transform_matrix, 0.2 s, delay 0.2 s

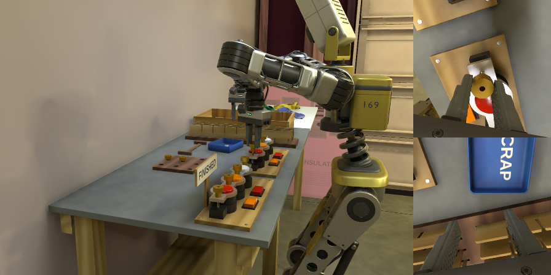R 425 -287 127, 0 0 -100, 100 -1 0, 56. L 298 81 107, 0 0 -100, 86 -51 0, 25. Base. Camera 65 1339 417, 30 -93 -22, -95 -31 0
right matrix: 0.014 1.000 0.002 0.425 1.000 -0.014 -0.001 -0.287 -0.001 0.002 -1.000 0.127; gripper: 0.056
left matrix: 0.513 0.858 -0.002 0.298 0.858 -0.513 0.002 0.081 0.000 -0.003 -1.000 0.107; gripper: 0.025
base: 0.000 0.000 0.000

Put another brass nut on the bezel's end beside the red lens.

left matrix: 0.513 0.858 -0.002 0.298 0.858 -0.513 0.002 0.081 0.000 -0.003 -1.000 0.098; gripper: 0.022
